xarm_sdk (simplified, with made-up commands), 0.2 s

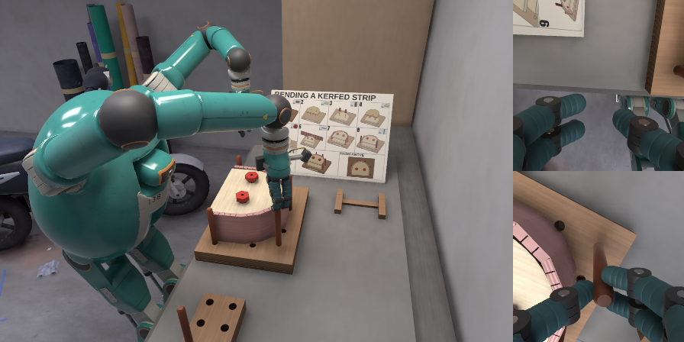R 515 -84 202, 0 -1 -100, 51 -86 0, 5, tips 0 -11 144, 12 11 146, -12 12 146. L 322 294 199, 0 0 -100, 1 -100 0, 21, tips 0 20 146, 12 -18 147, -12 -18 147. Base. Camera 675 -774 739, -24 81 -53, 97 25 -6
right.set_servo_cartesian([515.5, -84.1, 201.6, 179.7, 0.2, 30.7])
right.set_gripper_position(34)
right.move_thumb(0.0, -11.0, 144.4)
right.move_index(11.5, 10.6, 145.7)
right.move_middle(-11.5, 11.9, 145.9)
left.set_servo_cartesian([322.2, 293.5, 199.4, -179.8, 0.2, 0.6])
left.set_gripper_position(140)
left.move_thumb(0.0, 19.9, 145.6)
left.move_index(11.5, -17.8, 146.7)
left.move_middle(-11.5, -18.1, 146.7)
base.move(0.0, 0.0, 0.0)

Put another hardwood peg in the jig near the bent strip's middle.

right.set_servo_cartesian([517.0, -41.2, 198.8, 179.8, 0.0, 30.8])
right.set_gripper_position(0)
right.move_thumb(0.0, -3.8, 141.5)
right.move_index(11.5, 5.5, 143.8)
right.move_middle(-11.5, 5.7, 143.7)
left.set_servo_cartesian([322.2, 293.6, 199.3, -179.9, 0.2, 0.6])
left.move_index(11.5, -18.2, 146.8)
left.move_middle(-11.5, -18.0, 146.9)
